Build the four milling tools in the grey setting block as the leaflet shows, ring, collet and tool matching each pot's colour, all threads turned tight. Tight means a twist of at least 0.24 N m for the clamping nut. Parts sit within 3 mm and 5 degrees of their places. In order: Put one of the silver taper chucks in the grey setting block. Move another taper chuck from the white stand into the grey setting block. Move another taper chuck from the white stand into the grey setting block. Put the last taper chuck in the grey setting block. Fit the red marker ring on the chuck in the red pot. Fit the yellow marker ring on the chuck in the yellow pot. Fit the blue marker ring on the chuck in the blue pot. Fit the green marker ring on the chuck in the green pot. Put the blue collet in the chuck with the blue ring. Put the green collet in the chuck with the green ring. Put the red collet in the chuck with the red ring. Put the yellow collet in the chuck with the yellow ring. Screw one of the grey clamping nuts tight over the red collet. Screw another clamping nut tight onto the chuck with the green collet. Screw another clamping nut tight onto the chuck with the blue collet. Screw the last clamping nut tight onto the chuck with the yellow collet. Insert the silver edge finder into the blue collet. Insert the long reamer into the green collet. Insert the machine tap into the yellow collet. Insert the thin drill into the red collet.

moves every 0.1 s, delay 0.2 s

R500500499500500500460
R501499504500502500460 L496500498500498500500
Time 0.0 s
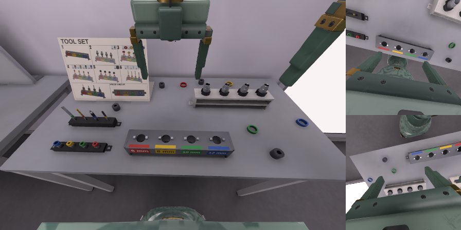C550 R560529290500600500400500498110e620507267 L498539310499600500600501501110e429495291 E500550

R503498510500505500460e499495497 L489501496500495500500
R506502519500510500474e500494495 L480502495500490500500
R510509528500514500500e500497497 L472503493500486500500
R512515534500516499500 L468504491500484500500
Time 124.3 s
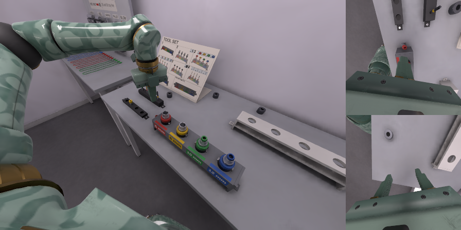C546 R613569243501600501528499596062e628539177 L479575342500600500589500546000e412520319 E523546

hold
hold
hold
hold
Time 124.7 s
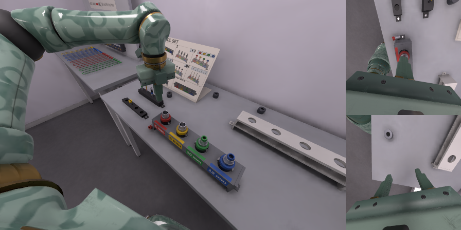C546 R613568242501600501528499596062e628539176 L486570336500600500589500546000e415516320 E523546

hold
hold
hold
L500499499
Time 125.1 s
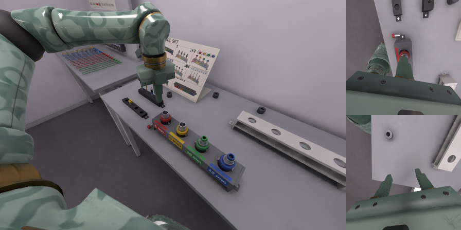C546 R613568242501600501528499596062e628539176 L486570337500600500589500546000e415516320 E523546

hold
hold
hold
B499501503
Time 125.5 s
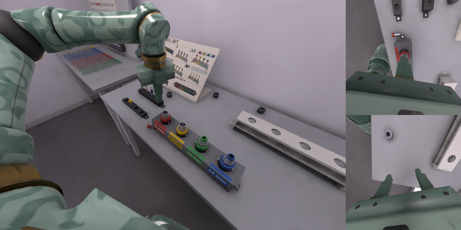C546 R613568242501600501528499596062e628539176 L486570336500600500589500546000e415516320 E523546

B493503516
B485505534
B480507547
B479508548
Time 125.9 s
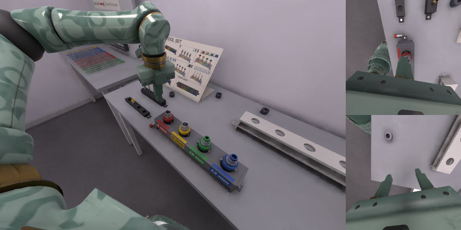C546 R613568242500600501528499596062e627539175 L486570336499600500589501546000e417516321 E523546

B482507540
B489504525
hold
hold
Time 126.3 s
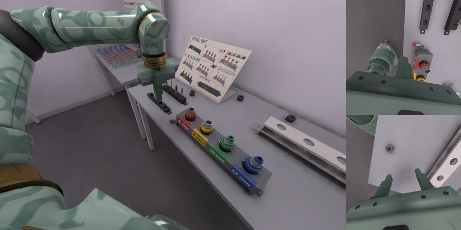C546 R613568242501600501528499596062e629539176 L486570337500600500589500546000e417516321 E523546

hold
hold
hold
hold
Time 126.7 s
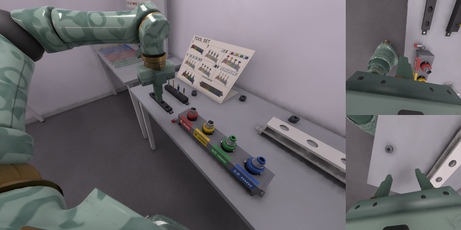C546 R613568242501600501528499596062e628539176 L486570336500600500589500546000e415516320 E523546

hold
L501500501501503500531
L502502502501507501500
L503506503502511501500
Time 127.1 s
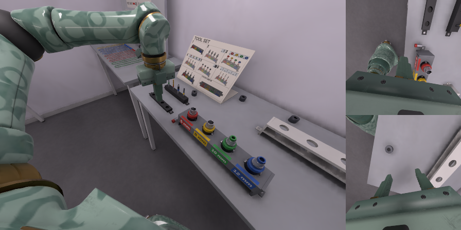C546 R613568242501600501528499596062e628539176 L486570336500600500589500546002e415516320 E523546

L504509503502513501500
L505512504503516501500
L505513504504517501500
L505513504504517500500
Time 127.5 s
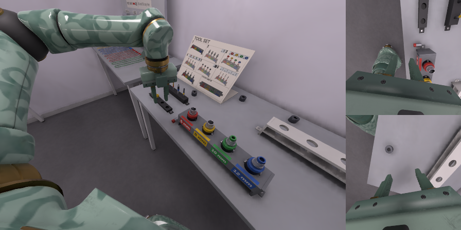C546 R613568242501600501528499596062e628539176 L487572338499600502594500533031e417516320 E523546

L505513504503517500500
L505513504503517500500
L505513504504517500500
L505513504504518500500
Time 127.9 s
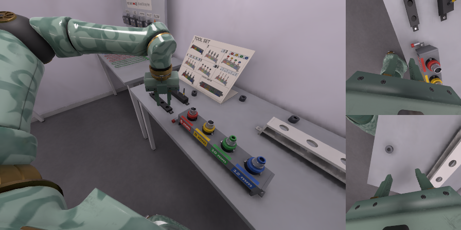C546 R613568242501600501528499596062e628539176 L490579340499600508600500505031e419518322 E523546

L505514503503517499500
L505514503503517499500
L505513504504517499500
L506513503504517499500
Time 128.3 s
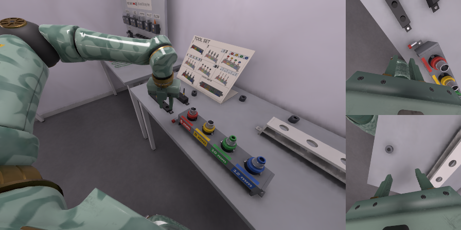C546 R613568242501600501528499596062e628539176 L492585342503599513598500479031e420521323 E523546

L506513503503517498500
L505513503503517498500
L504514503503517498500
L505514503503518498500
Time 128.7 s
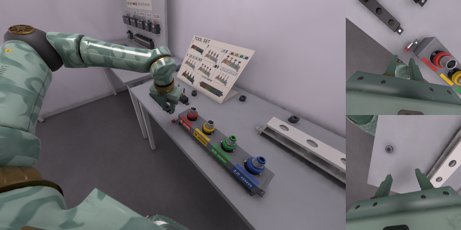C546 R613568242501600501528499596062e628539177 L494590343507598516591500458031e420524324 E523546

L505513503503517498500
L505512502503516498500
L504511501502514498500
L502509500501511498500
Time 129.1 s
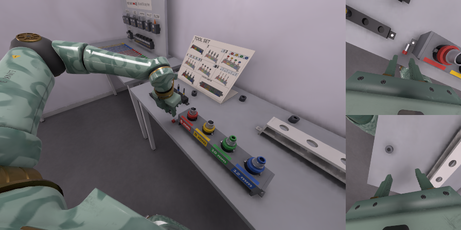C546 R613568242501600501528499596062e628539176 L497596345514597517577500436031e419527324 E523546

L501506500501507498500
L501503500501504499500
L500500500
hold
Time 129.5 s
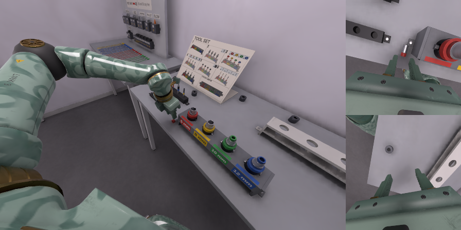C546 R613568242501600501528499596062e628539176 L498600345520597517564500423031e418530324 E523546

hold
L500504499
L500510499500501500500
L499514499500502500500
L499516499500503500500
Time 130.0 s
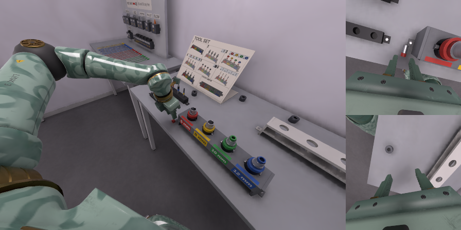C546 R613568242501600501528499596062e628539177 L498601345520597517564500423031e418530324 E523546

L499517499
L500516499500501500500
L500514499
L500510499
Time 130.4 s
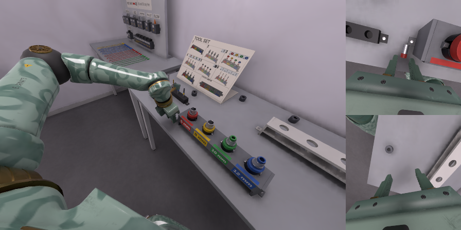C546 R613568242501600501528499596062e628539176 L498607345520597516561500421031e418534325 E523546

L500506499
L500503500
hold
hold
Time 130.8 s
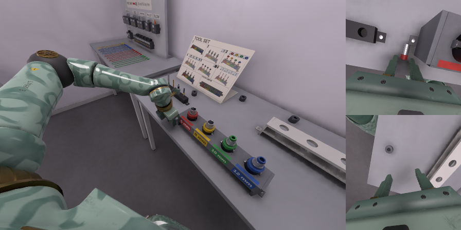C546 R613568242501600501528499596062e628539176 L498612344520597516561500421031e419536325 E523546

L500499499500500500469
hold
hold
hold
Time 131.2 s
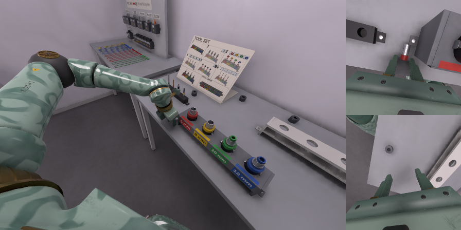C546 R613568242501600501528499596062e628539176 L498613344520597516561500421027e419536325 E523546

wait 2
L499490500
L499481500
L499476500498495503500
L499475499495489506500
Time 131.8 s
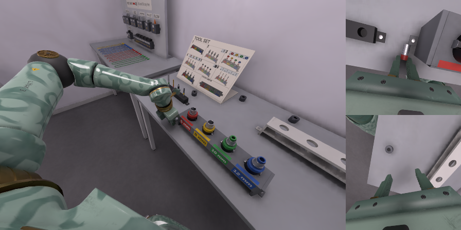C546 R613568242501600501528499596062e628539176 L498611344520597516561500421017e419536325 E523546

L499473499493486507500
L498472498492485508500
L498471497491485508500
L499471497491485507500
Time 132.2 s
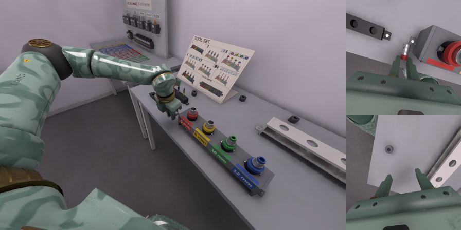C546 R613568242501600501528499596062e628539176 L497601344512599512571500429017e421529325 E523546

L500471498491486506500
L500471497491486506500
L500471497490485506500
L501472497490485505500
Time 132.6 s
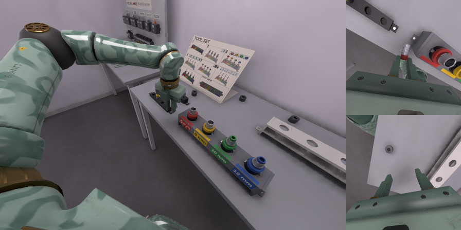C546 R613568242501600501528499596062e628539176 L497589343500600500585500447017e427522325 E523546

L502471496490485504500
L502471496490485504500
L503471496489485503500
L503471496489485502500
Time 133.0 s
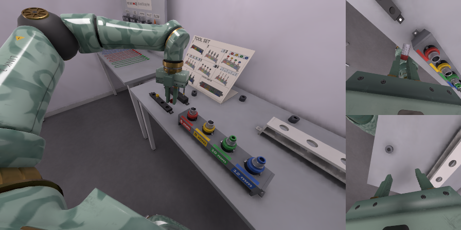C546 R613568242501600501528499596062e628539176 L497577342495599485594500467017e433516324 E523546

L504471496489486502500
L505471496489486501500
L506471496489485500500
L506471496489485500500
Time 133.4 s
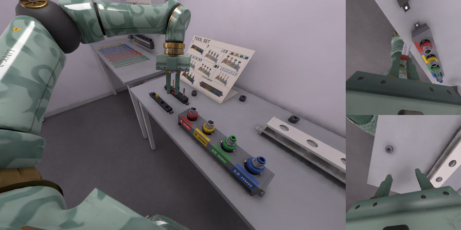C546 R613568242501600501528499596062e628539176 L499566340496595470599500486017e437512323 E523546

L506471496489486500500
L507471496489485499500
L509472496489485498500
L510472496489485497500
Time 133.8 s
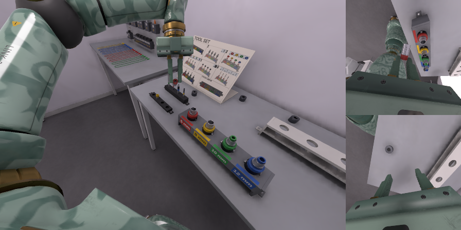C546 R613568242501600501528499596062e628539176 L501553339504589454600500508017e440510323 E523546

L512472495490486497500
L514474495490486496500
L519483495490485496500
L522495495490485495500
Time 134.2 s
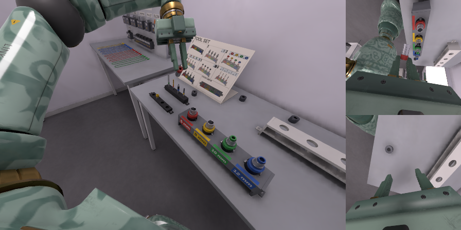C546 R613568242501600501528499596062e628539176 L506540337520579442595500532017e441509322 E523546

L519509496490485494500e486520507
L514519497490484493500e477523507
L509524498490484493500e474527507
L507525499491485493500
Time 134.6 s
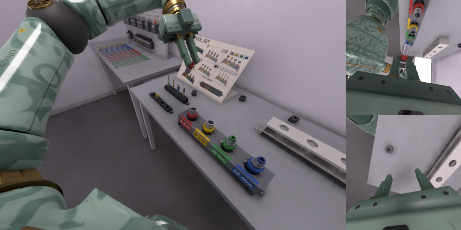C546 R613568242500600501528499596062e628539176 L514536335535570438587500549017e439515324 E523546

L507526500492485492500
L506526500493485492500
L504526500493484491500
L504526501493484491500
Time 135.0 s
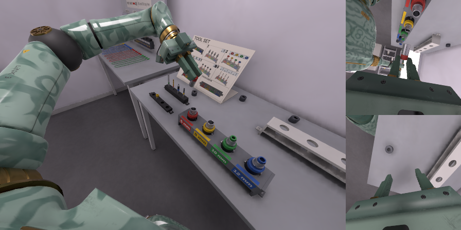C546 R613568242500600501528499596062e628539176 L519547335558555440572500569017e428526326 E523546

L503526502493485490500
L503526502494485490500
L502523502495486491500
L501522501496487492500
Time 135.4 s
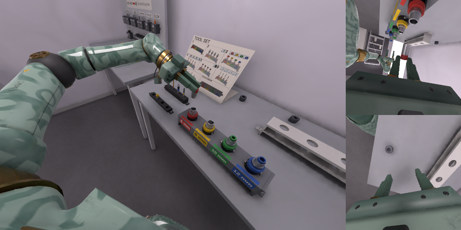C546 R613568242500600501528499596062e628539176 L521558335577540450555500584017e417538325 E523546

L500517501498490494500
L500511501499493496500
L500505500499497498500
hold
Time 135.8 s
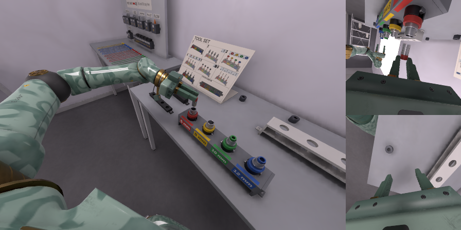C546 R613568242500600501528499596062e628539176 L522567336589528463538500592017e409548321 E523546

hold
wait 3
L500500499500500499500
hold
hold
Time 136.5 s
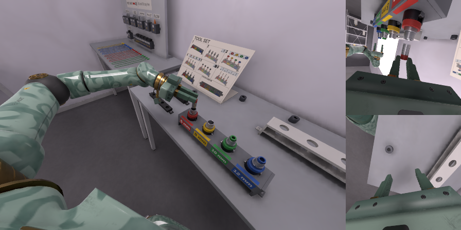C546 R613568242501600501528499596062e628539176 L522569336590526465536500593017e409549321 E523546

hold
L500501499
L500503499
L500504499
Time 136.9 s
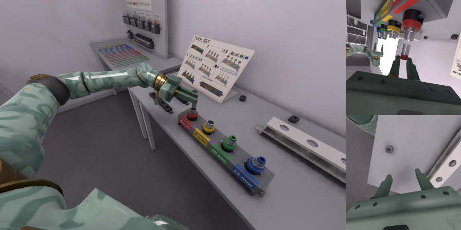C546 R613568242501600501528499596062e628539176 L522569336590525465536500593017e408550320 E523546

L500505500
L500504500
L500504499
L500503499
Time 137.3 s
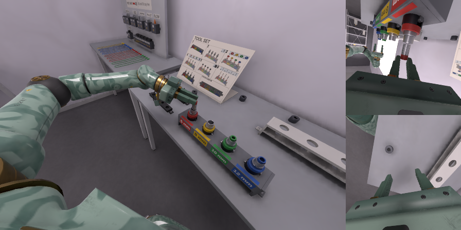C546 R613568242501600501528499596062e628539176 L522571336590525465536500593017e409551320 E523546

hold
L500502499
hold
hold
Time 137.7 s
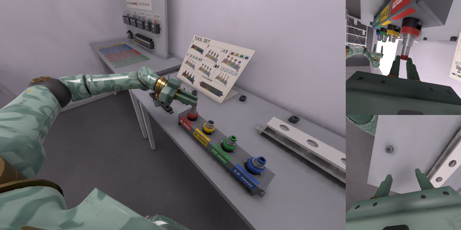C546 R613568242501600501528499596062e628539176 L522572336590525465536500593017e409552320 E523546

hold
L500503499e501497501
L500506499e501499500
L500508500
L500509499
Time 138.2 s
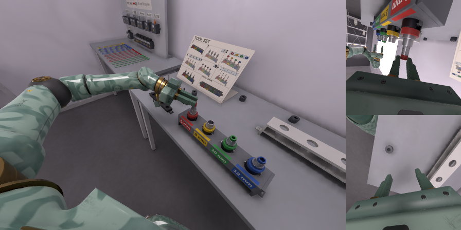C546 R613568242501600501528499596062e628539176 L522572336590525465536500593017e409551320 E523546

L500509500
L500508499
L500506499
L500504499
